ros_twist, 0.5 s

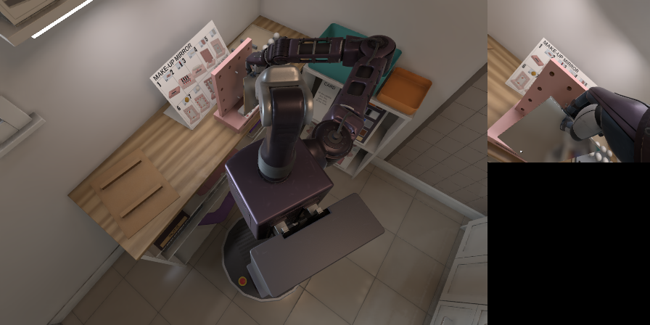R 530 -208 1090, 11 5 -99, 92 36 12, 0, tips 12 34 103, 20 45 106, 5 45 105, -9 36 47, -18 35 43. Base. Camera -110 130 1817, 40 -17 -90, -46 -89 -4

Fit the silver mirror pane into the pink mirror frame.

twist: {linear: {x: 0.030, y: 0.002, z: 0.011}, angular: {x: 0.00, y: -0.05, z: 0.14}}
gripper: {position: 0.000}
thumb: {thumb_x: 0.000, thumb_y: 0.000, thumb_z: 0.000}
index: {index_x: -0.001, index_y: -0.003, index_z: -0.002}
middle: {middle_x: 0.000, middle_y: 0.000, middle_z: 0.000}
ring: {ring_x: 0.000, ring_y: 0.000, ring_z: 0.000}
little: {little_x: 0.000, little_y: 0.000, little_z: 0.000}
cmd_vel: {linear: {x: 0.000, y: 0.000}, angular: {z: 0.000}}
